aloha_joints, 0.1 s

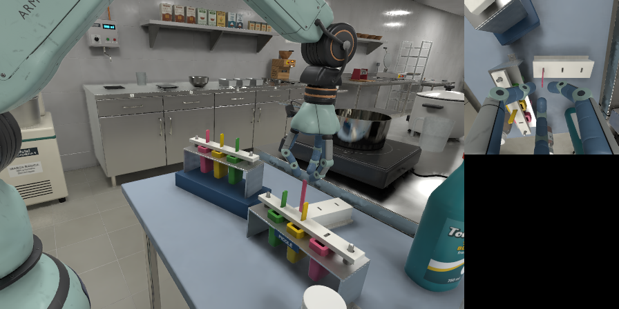R joints 36 28 88 5 59 27, 425 -317 148, -2 0 -100, 42 -91 -1, 23, tips 0 -20 146, 17 10 147, -17 10 146. Torso joints 272. Base. Camera -105 -438 380, 80 47 -36, 52 -85 4
[0.633, 0.492, 1.533, 0.086, 1.023, 0.467, 0.16, 0.000, -0.020, 0.146, 0.017, 0.010, 0.147, -0.017, 0.010, 0.146, 0.272, 0.000, 0.000, 0.000]

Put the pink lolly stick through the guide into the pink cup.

[0.632, 0.495, 1.535, 0.087, 1.017, 0.470, 0.17, 0.000, -0.020, 0.146, 0.018, 0.010, 0.147, -0.016, 0.009, 0.146, 0.272, 0.000, 0.000, 0.000]
